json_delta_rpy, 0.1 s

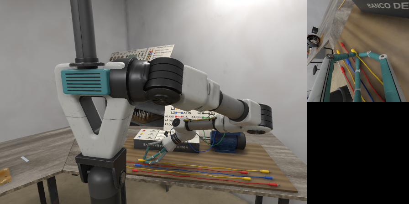R 433 -10 925, -5 77 -63, 5 -63 -78, 12, tips 0 -14 199, 10 5 199, -10 5 199. Base. Camera -462 -307 1461, 94 26 -21, 26 -97 -3

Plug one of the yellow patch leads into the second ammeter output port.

{"arm": {"thumb": {"thumb_x": 0.0, "thumb_y": 2.1, "thumb_z": 0.1}, "index": {"index_x": -3.5, "index_y": -1.6, "index_z": 0.0}, "middle": {"middle_x": 3.4, "middle_y": -1.5, "middle_z": 0.0}}}
